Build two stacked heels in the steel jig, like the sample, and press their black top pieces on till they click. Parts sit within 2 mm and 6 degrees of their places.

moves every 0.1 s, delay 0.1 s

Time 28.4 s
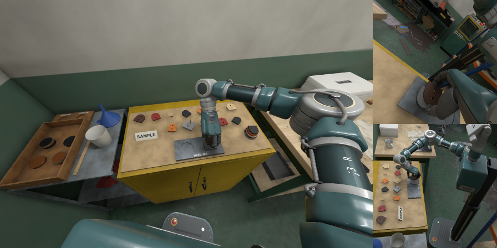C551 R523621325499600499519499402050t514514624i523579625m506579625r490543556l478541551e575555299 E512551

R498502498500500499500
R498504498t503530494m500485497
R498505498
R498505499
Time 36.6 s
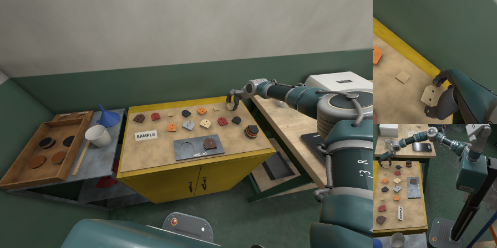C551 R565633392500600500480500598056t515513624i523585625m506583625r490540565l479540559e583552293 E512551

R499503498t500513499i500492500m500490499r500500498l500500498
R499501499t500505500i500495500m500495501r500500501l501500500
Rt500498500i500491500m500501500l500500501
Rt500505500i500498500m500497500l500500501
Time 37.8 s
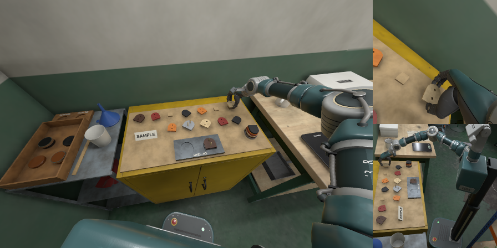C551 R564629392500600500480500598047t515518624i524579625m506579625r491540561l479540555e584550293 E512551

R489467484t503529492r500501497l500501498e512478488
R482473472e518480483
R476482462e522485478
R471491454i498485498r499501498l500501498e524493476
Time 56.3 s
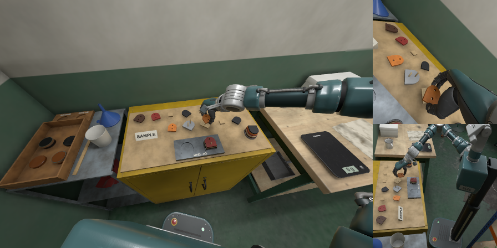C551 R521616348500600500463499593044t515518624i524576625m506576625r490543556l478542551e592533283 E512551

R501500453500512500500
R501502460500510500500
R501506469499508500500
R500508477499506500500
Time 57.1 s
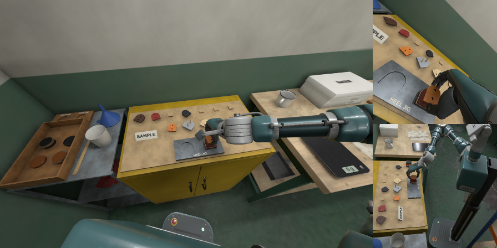C551 R523620324500600500483500599044t514517624i524576625m506576625r490543556l478542551e600538276 E512551

R499500499e500497499
R499499499500500500500
hold
hold
hold
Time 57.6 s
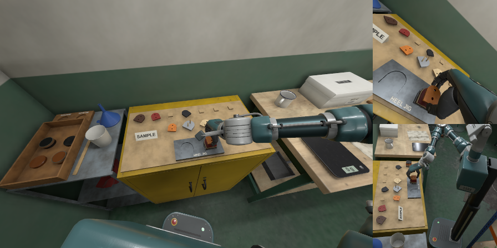C551 R523621324500600500483500599044t514517624i524576625m506576625r490543556l478542551e600538276 E512551

R499501499500500501500
R499503498500500502500t503529492
R500504498
R499505499
R499505499
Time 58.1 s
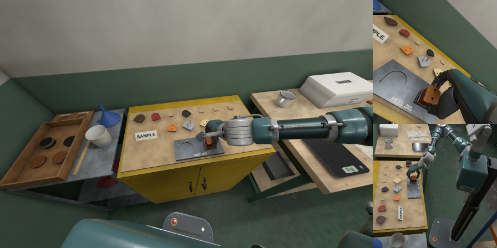C551 R523622324498600500483500599044t514517624i524576625m506576625r490543556l478542551e601539276 E512551

R498504499
R499504499
R499504500
R499504499
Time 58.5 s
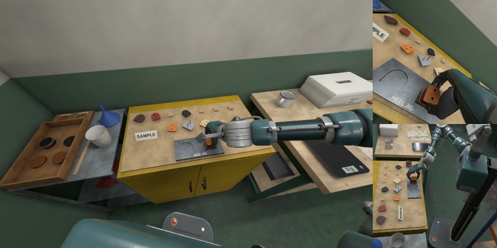C551 R523624324498600500483500599044t514517624i524576625m506576625r490543556l478542551e601541276 E512551

R499504499t503522496i499488498m500490498
R499504499t501508499i500496499m500496499
Rt500499500i500501500m500501500
R498501499
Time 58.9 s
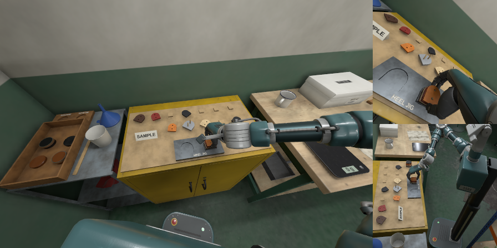C551 R523626324498600500483500599044t515517624i524576626m506576625r490543556l478542551e601542277 E512551

Rt500499500i500502500m500502500
Rt500498500i500502500m500502500
Rt500494500i500506500m500506500r500499501l500499501
Rm500506500r500499502l501498503
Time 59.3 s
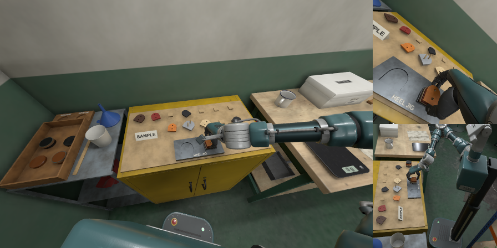C551 R523626324498600500483500599050t514514624i524579625m506579625r490543556l478541551e601543277 E512551

Rt501496500m500503500r500498506l501498505
R499499499t501499500r500499504
R499495499r500498507
R499491499t500501500l500500502
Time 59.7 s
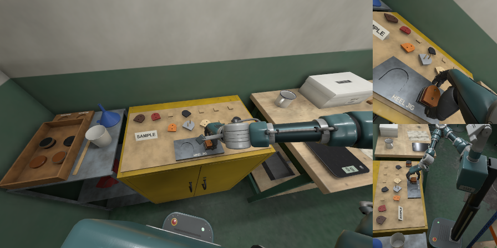C551 R523626324498600500483500599059t515510624i524583626m506584625r490541560l479539555e601543277 E512551

R499486500r500499504
R500484501l500500502e502487494
R505484505500497500500r500500501l500500502e503485490
R510486509500494500500
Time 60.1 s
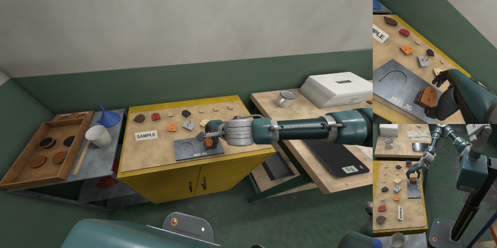C551 R523621324498600500483500599058t515510624i524583626m506583625r490540565l478539557e601539275 E512551

R519490517500490500500
R527493524500486499500e515502479
R533496531500484499500e516509480
R536499533500482500500l501500501e512509485
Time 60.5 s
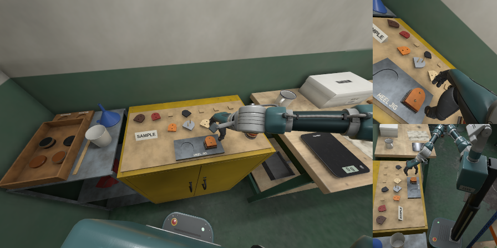C551 R531616331498600499470500595058t515510624i524583626m506583625r490540566l478539559e605535269 E512551

R536499534501481500500e506507493
R535499533502482499500e504512498
R535499533501482499500e503524503
R537500533500481499500
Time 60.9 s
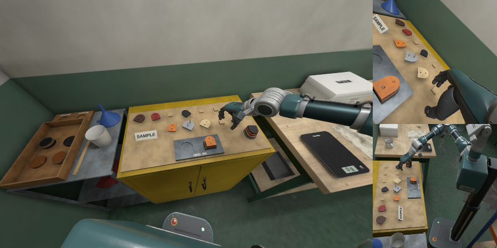C551 R548616347499600499444500583058t515510624i524583626m506583625r490540566l479539560e608542265 E512551

R534501530501482499500
R528502526501484499500
R521504520501488499500
R515507514500491499500
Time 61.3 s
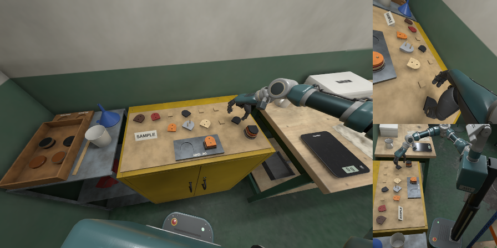C551 R561617360499600499426500568058t515510624i524583626m506583625r490540566l479539560e606551270 E512551

R509510508500494499500
R505511504
R501508501
hold
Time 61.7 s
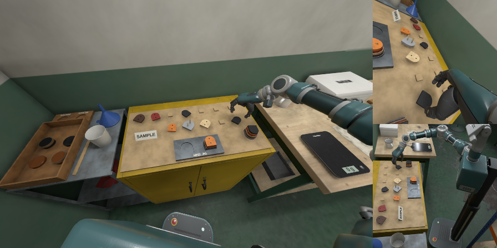C551 R565621363500600499422500562058t515510624i524583626m506583625r490540566l479539560e605555273 E512551

hold
R499499499
hold
R499502499t500502500i500499500m500499500
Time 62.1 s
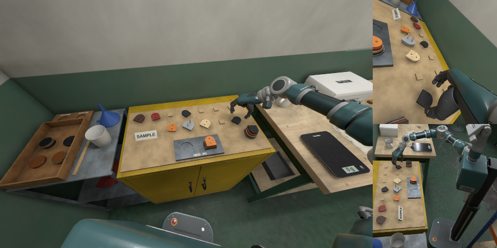C551 R565621363500600499422500562058t515510624i524583626m506583625r490540566l479539560e604555273 E512551

R499507499t500507500i500497500m500497500r500500499l500500499
R499513499t500501500i499500500m501500500r499500500l499500500
R499519499t500507500i500496500m500496500r500500499l500500499
R499521499t500499500i500499500m500499500r500500501l500500501e497509503
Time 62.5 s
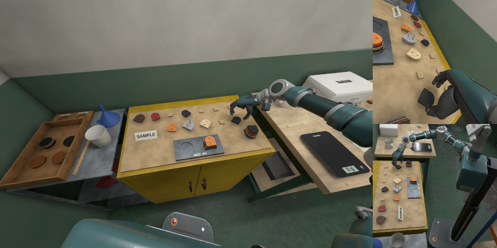C551 R565625363500600499422500562053t515514624i524582626m506582625r490540565l479539559e604557273 E512551

R499519499m500499500e497508503
R499515499e497509504
R498511499e498509501
R499506499t500504500i500495500m500495500e498506503
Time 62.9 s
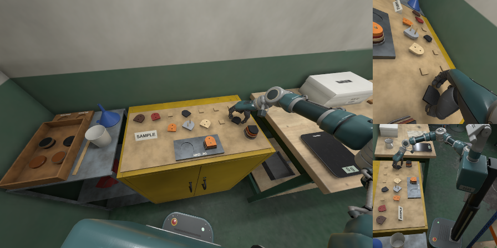C551 R566633363500600499422500562052t515514624i524580626m506581625r490540566l479539560e603560274 E512551

R499503499t500510500i500490500m500490500e498502503
R499501499t500512500i500488500m500488500
Rt500504500i500496500m500496500
Rt501509498i499497499m500497498r500501498l500500498
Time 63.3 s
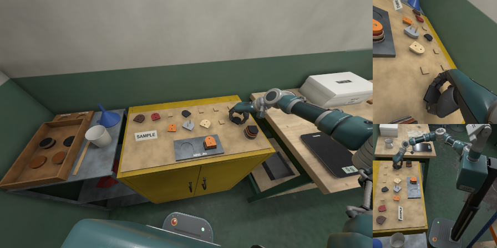C551 R566635363500600499422500562040t515518625i524573626m506573626r490540566l479539560e603561275 E512551

Rt502521495i499493498m500493497r500500497
Rt503529492i498488497m499488496l501500497
R499496499t502527493m499488496r500500497
R499487499t502528492i499484496m499485495r500500497l501501497
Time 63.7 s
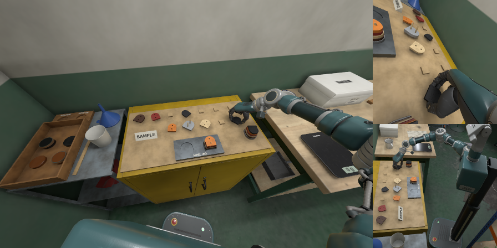C551 R566635363500600499422500562038t515521624i523574625m506574625r490540564l479539558e603561275 E512551

R498476499r500500497
R497467498r500500497l500500498
R495465496500498500500r500500497l500500498
R492470493500495500500
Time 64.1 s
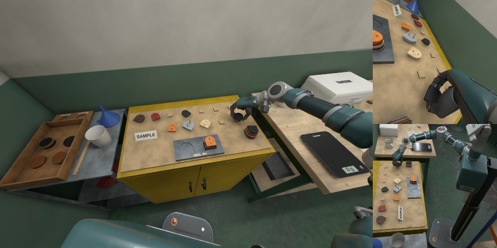C551 R565623363500600500421500562038t515520624i524573625m506573625r491540560l479540554e605556273 E512551

R485479487500492500500r500501497l500501498e502490496
R476486478500487500500e503491495
R469492470500483500500
R463496465500479500500r499501499l500501498
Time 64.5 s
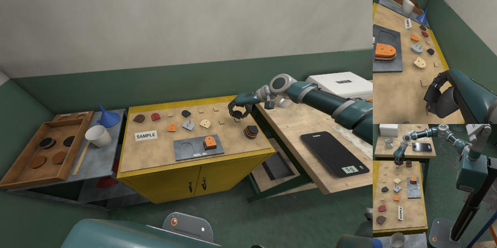C551 R558617356500600500414500550038t515520624i524573625m506573625r491541557l479541553e606553271 E512551

R461499463499478500500
R459500463499477500500e498501503
R459500463499477500500i498485497r500502499e498500503
R459499462500477500500e496501506
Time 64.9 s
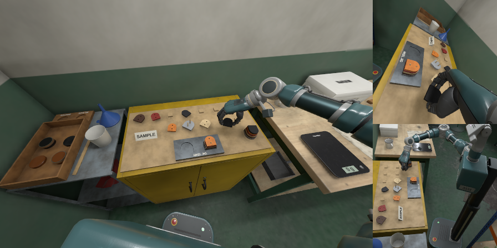C551 R541616340500600500401500516038t515520624i524573625m506573625r490542556l478542551e606553271 E512551

R462500463500478500500e496502506
R466501468499481500500e495502507
R472502474499485500500e494502509
R479505481499488500500e495503507
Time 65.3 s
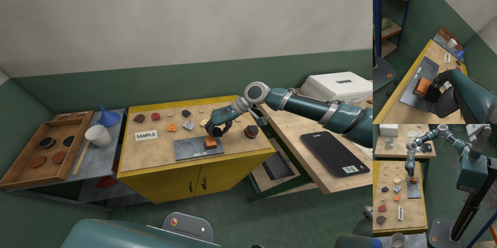C551 R527616326501600499401501489038t515520624i524573625m506573625r490543556l478542551e604553274 E512551

R485507486500492501500
R490510491500495501500
R495507496
R498505498
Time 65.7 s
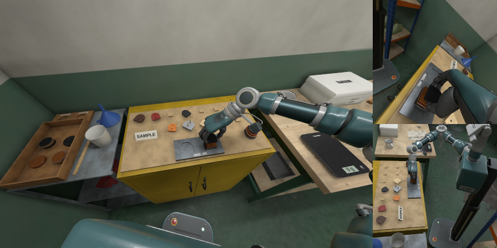C551 R523620323500600500402499480038t515520624i524573625m506573625r490543556l478542551e603555275 E512551

hold
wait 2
R499501499500500499500
R500502499499500498500
R499503499
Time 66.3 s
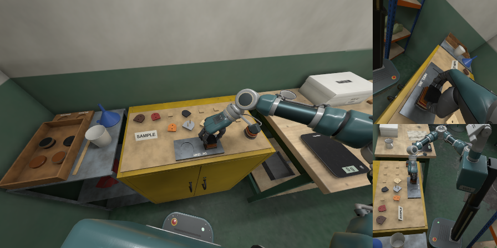C551 R523621322500600499402500480038t515520624i524573625m506573625r490543556l478542551e603555276 E512551

R499503499
R499504499
R499503499
R499503499
